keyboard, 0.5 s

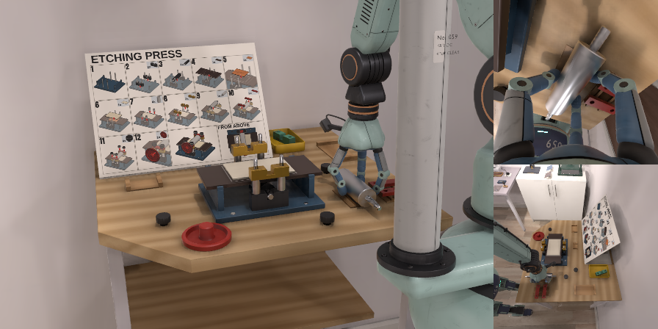R 223 458 1036, 0 100 -1, 96 0 26, 48, tips 0 -35 148, 25 16 148, -26 16 147. Base. Camera 482, -1 36 93, 100 2 0

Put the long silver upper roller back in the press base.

> x48 thumb 0 29 -11 index -26 -15 -19 middle 26 -15 -18
